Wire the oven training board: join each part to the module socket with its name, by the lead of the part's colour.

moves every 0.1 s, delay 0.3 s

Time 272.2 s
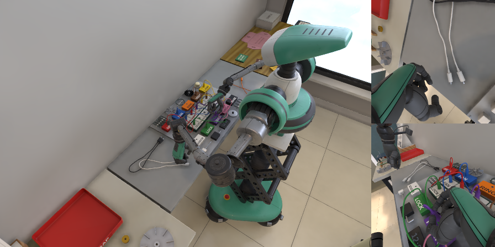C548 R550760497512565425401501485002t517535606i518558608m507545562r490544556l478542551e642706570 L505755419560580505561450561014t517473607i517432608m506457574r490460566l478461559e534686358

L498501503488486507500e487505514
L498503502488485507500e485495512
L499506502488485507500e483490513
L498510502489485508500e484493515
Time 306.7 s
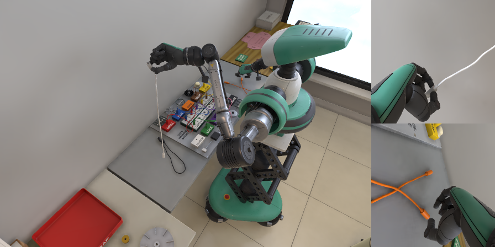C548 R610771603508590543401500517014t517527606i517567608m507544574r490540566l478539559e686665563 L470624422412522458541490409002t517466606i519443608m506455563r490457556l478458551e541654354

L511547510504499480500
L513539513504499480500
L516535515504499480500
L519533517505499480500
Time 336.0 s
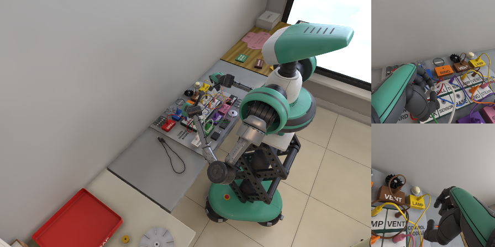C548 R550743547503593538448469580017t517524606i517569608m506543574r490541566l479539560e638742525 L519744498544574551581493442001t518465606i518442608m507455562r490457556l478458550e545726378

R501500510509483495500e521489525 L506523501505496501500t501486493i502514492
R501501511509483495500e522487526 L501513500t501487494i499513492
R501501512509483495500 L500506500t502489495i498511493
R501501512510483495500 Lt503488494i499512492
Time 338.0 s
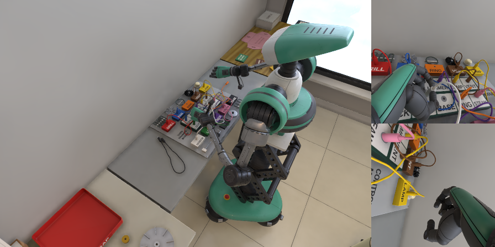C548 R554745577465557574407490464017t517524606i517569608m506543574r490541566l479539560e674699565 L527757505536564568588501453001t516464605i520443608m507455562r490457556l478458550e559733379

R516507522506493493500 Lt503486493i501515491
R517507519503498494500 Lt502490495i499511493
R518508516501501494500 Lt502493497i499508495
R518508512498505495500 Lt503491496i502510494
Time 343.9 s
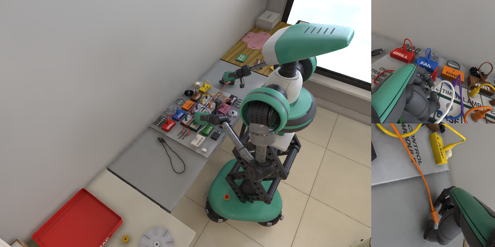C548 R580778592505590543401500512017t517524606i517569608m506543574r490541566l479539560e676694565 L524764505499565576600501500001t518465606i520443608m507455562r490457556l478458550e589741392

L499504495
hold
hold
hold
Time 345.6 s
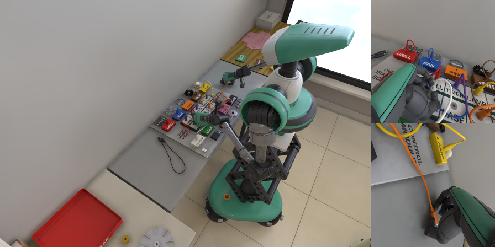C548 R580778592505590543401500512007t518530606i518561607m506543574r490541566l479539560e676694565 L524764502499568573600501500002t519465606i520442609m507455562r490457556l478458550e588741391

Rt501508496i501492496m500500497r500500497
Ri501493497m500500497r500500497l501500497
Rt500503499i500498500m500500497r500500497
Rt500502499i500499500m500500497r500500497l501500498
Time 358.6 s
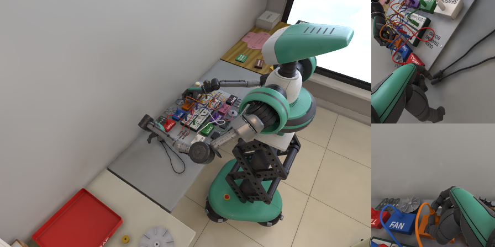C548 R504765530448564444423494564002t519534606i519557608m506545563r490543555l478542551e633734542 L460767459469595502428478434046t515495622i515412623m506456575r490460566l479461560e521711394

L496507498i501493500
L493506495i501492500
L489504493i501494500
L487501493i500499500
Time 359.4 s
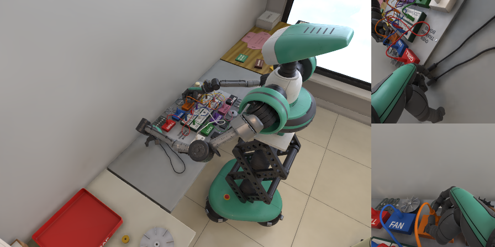C548 R504764530448564444423494564002t519534606i519557608m506545563r490543555l478542551e633733543 L455771456469595502428478434048t514495622i515409622m506456575r490460566l479461560e519710397

L502493502505496501500t501491488i501512485
L503500502508495501500t502487485i501511487
L503502503509494501500t501489490i501510494
L503502503509494501500t501490496i500505499
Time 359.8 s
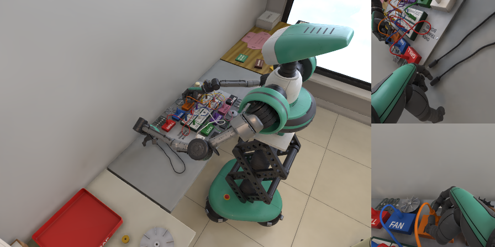C548 R504764530448564444423494564002t519534606i519557608m506545563r490543555l478542551e633733543 L454767455469595503429479433044t514494621i515414620m506456575r490460566l479461560e519709397

L503502503509494501500t500497499i500503499m500500499l500500499
L503502503509494501500t500501500i500502500l499500500
L503502504509495501500t500499499i500503500l499500500
L503503503509495501500l500500501
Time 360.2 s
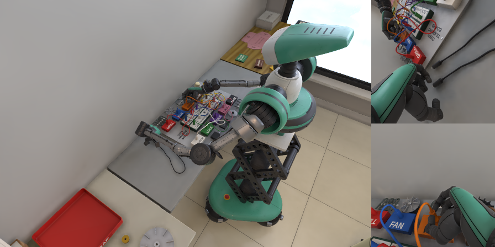C548 R504764530448564444423494564002t519534606i519557608m506545563r490543555l478542551e633733543 L455768457467594512435487425021t517478607i517428608m506456575r490460566l479461560e523712391

L503503503509494501500t500499500i500501500m500500501l501500500
L503502502507495501500t501496499i501505498m500500499r500499499l501500499
Lt500499500i500499500m500500501r500499500l501500500
Lt500499500i500499500
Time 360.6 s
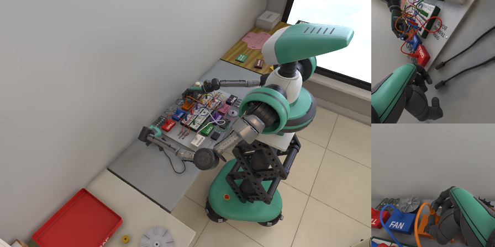C548 R504764530448564444423494564002t519534606i519557608m506545563r490543555l478542551e633733543 L456769458465592520441495420019t516477606i517431608m506456574r490460566l478461560e526714388

Lm500500501r500500501
hold
hold
hold
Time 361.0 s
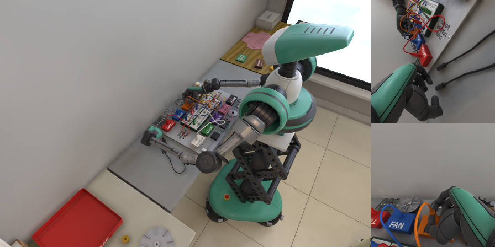C548 R505764530448564444423494564002t519534606i519557608m506545563r490543555l478542551e633733543 L456769458464590524444500417017t517475606i517431607m506456575r490459566l479461560e528716386

hold
R503503502503500497500 L502502503500494500500
R504504503505501495500t499511494i502489494 L504505505500488500500
R503504503504501496500 L505506505500485500500
R503505502 L504506504500485501500
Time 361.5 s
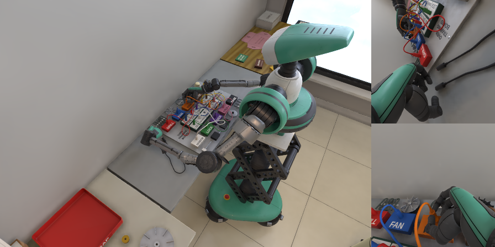C548 R505764530449566445423494564002t519534606i519557608m506545563r490543555l478542551e633733543 L456770459463590524446500416017t517475606i517431607m506456575r490460566l479461560e528716385

R502506501501500499500 L503511504500490501500
R502507501 L502515503
L501514502
L500510500
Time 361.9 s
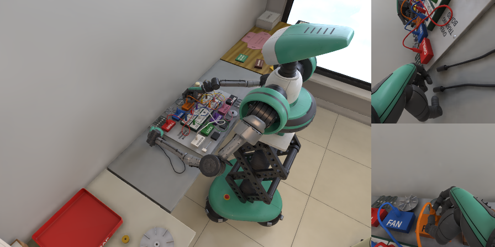C548 R505765530450569447423494564003t520534606i519557608m506545563r490543555l478542551e633734542 L458773460459590516463500407017t517475606i517431607m506456575r490460566l479461560e532718382

L500505500
L500502501
Li500500501
hold
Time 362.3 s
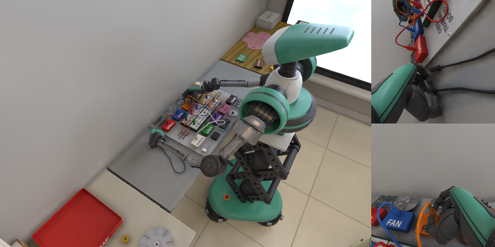C548 R505765530450569447423494564002t520534606i519557608m506545563r490543555l478542551e633734542 L458777460459590516464500407017t517475606i517431607m506456575r490460566l479461560e533719383

hold
R502505501t499505498i501494497 L500501499t501496500i500503501
R502504501501500498500t500499500i500499500 Lt500497499i500502500m500500499r500500499l500500499
R501504500505500494500i500501500 L500501498t501494498i501506498m500500497r500500497l500500497
R500502499510501489500t500498500i500502500 L500501499t501491497i502509497m500500497
R499500498514501487500t500498501i500502500 Lt501491497i501509497m500500497r500500497l500500497
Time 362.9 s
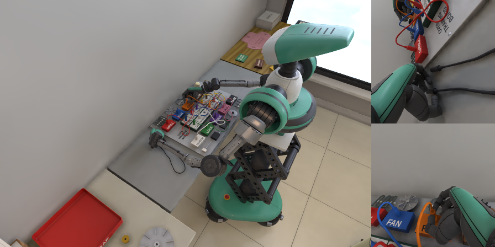C548 R505765531451570448423494564003t520533606i519558608m506545563r490543555l478542551e633734542 L458777460459590516464500407013t517473606i517433607m506456574r490460566l479461560e533719383

R498497498514501486500t500497501i500503500 Lt501493498i501506498m500500497r500500497l501500497
R499493498514501486500t499498500i499503500m500499502r500499501l500499501 Lt500498500i500502500m500500497
R499488498514501486500t498500499m500499505r500498504l501498503 Lt500497500i500504500m500500497r499500497l500499498
R499484499514500486500m500500506l501498503 Lt500496499i501505499m500500497l500500498
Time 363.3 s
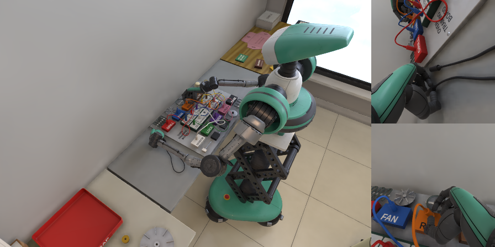C548 R506767531461582458423496564006t520531607i519560608m506545563r490543555l478542551e630734541 L458777460459590516463500407003t518466604i518440605m506456571r491460563l479461556e533719383

R499482499513500487500t499501500m500500506r500498506l501499505 Lt500495499i501506498m500500497r500499497l500500498
R499487499511500490500m500500506r500499504 Li501505498m500500497r500499497l500499498
R500494499508500493500m500499505r500500504 Lt500497500i500504499m500500497
R500499500504500496500r500500502l500500502 Lt500498500m500499498r500499498
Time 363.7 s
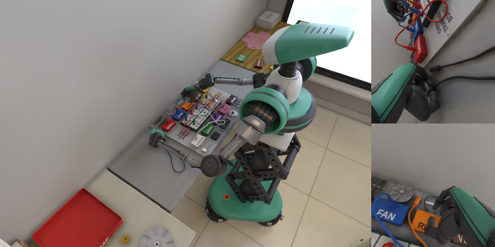C548 R506762531478594475423499564008t518530606i518562608m506544568r490541559l478539554e620731541 L458777460459590516463500407002t518465604i518440606m506456567r490460559l479460553e533719383

Rr500500502 Li500503499l500499499
Rt499500500r500500502l501500502 Lt500499500i500502499m500499501r500499500l500499500
Lm500500503r500500502l500500502
Lt500495498i501506497
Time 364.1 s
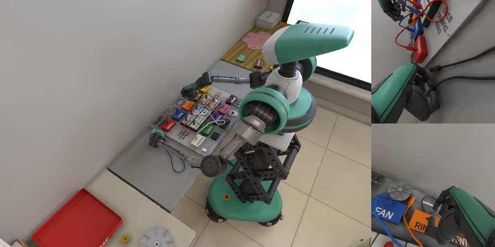C548 R506760531487598484423500564007t518531606i518563608m506543574r490541564l478539558e614728541 L458777460459590516463500407002t518465605i518440607m506455563r490458556l478459551e533719383

Lt501491496i502509495m500500501l501500501
Lm500500498r499499499l500500499
Li502510495l500499498
Lm500500498r500499498
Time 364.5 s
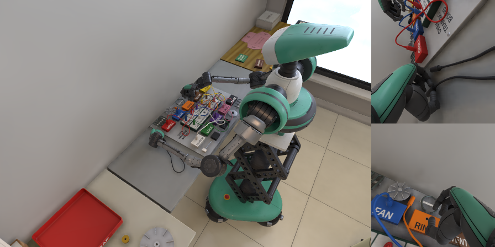C548 R506760531487598484423500564007t517531606i518563608m506543574r490541566l479539559e614728541 L458777460459590516463500407002t518465605i518440607m506456566r490458558l478459553e533719383

L500500500
L500497500e498496497
L500495500
L500494500
L500497500
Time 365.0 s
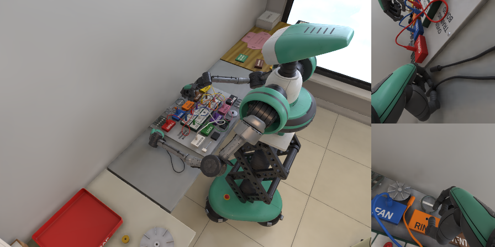C548 R506760531487598484423500564007t517531606i518563608m506543574r490541566l479539559e614728541 L458777460459590516463500407002t518465605i519440607m506455563r490457556l478458551e533719382

hold
hold
R503499494503501497500t500498500i499503500
R506498488506503495500t500495500i499506500e491498497
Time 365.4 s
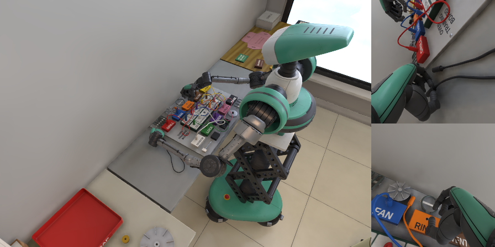C548 R506760531487598484423500564007t517531606i518563608m506543574r490541566l479539559e614728541 L458775460459590516463500407002t518465605i519441607m506455563r490457556l478458551e532718382

R507497483507503493500
R507497484507503493500
R507500484507503493500
R508505485508503493500
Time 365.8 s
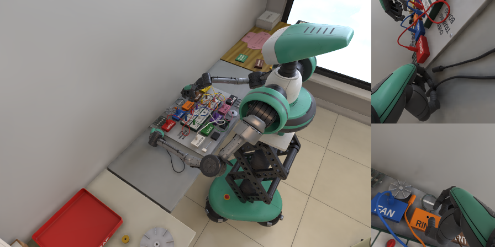C548 R508760528491599490425500566013t517527606i517567608m506543574r490541566l479539559e612728540 L458775460459590516463500407002t518465605i519441607m506455563r490457556l478458551e532718382

R508511485508503493500
R507514486507502494500
R505511490504501496500
R502505496502501498500
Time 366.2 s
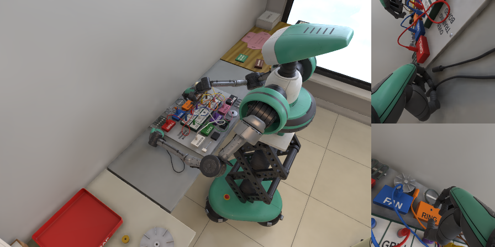C548 R511760523499600498427500569015t517526606i517568608m506543574r490541566l479539560e608728537 L458775460459590516463500407002t518465605i519441607m506455563r490457556l478458551e532718382

hold
hold
hold
R501507500t500501500i500499500
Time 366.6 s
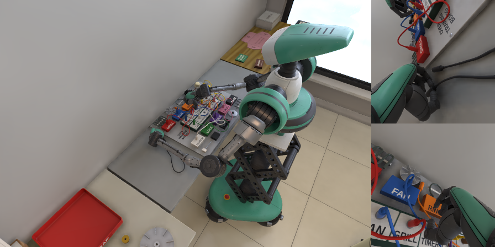C548 R513764520505600505429500571015t517526606i517568608m506543574r490541566l479539560e606728534 L458775460459590516463500407002t518465605i519441607m506455563r490457556l478458551e532718382

R501514501
R501517501
R500513501t500502500i500497500
R500508500t500502499i501497499
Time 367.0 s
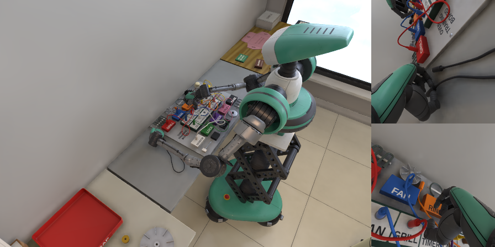C548 R513767520505600505429500571014t517526606i517568608m506543574r490541566l479539560e606729533 L458775460459590516463500407002t518465605i519441607m506455563r490457556l478458551e532718382

R501504500t500501500i500498500
R501502500t500502499i500497499
Rt501506498i501494497m500500497r500500497l500500498
Rt500503500i500498500m500501500r500499500l500499500
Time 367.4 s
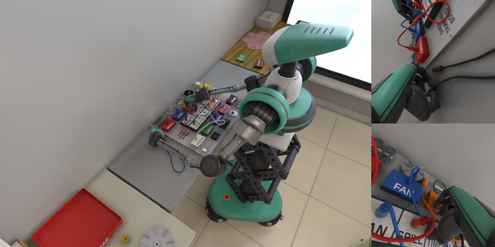C548 R513771520505600505429500571011t517528606i518565607m506543574r490541566l479539560e607729533 L458775460459590516463500407002t518465605i519441607m506455563r490457556l478458551e532718382

Rt500503501i500498501l500500501 Lt501491497i502511493
Rt500500501i500500501r500500501l500500501
R500501500t501504499i501495498m500500498r500501498l500501498
Rt501508497i502491496m500500497r500500497l501500497
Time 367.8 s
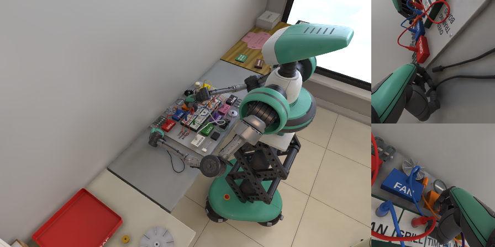C548 R513771520505600505429500571006t518531605i518562607m506544573r490540565l479539559e607729533 L458775460459590516463500407002t518465605i519441607m506455563r490457556l478458551e532718382

Rt501510496i502491496m500500497r500500497l501500497
Rt499501502i499501503m500500503r500500503l500500502
Rt499499503i499500504
Rt499499503i499499503
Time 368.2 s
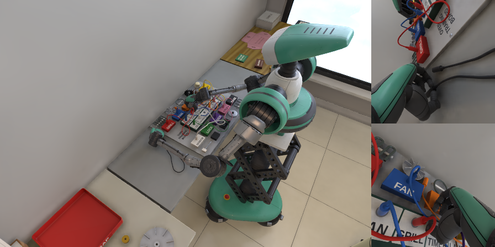C548 R513771520505600505429500571000t518537604i520555604m507544571r490540563l479539557e607729533 L458775460459590516463500407002t518465606i519441607m506455563r490457556l478458551e532718382

Rt499501502i500496500
Rt500502502i501495500
Rt500503501i501495499
Rt500503501i501495499
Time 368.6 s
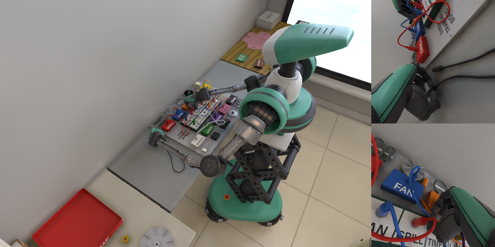C548 R513771520505600505429500571000t518539605i519554608m507544574r490540566l479539560e607729533 L458775460459590516463500407001t518465606i519441607m506455563r490457556l478458551e532718382

Rt500504500
R500501501i500496498
R500498501t500505500
R500493501
R500487501t500505499i501496497
